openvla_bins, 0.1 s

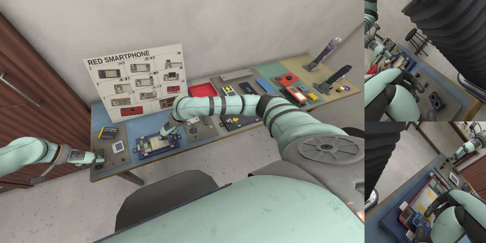R -57 76 609, 11 49 87, -94 33 -7, 11, tips 14 23 91, 14 56 92, 5 38 53. L -351 176 536, -2 54 84, -98 15 -12, 21, tips 13 -16 91, 14 -63 92, 5 -36 62. Base. Head -20 54. Camera 585, 2 -53 -85

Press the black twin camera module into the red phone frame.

128 128 128 128 128 128 0 128 128 128 128 128 128 128 128 128 128 128 128 128 128 128 68 128 128 128 128 128 128 128 128 128 128 128 128 128 128
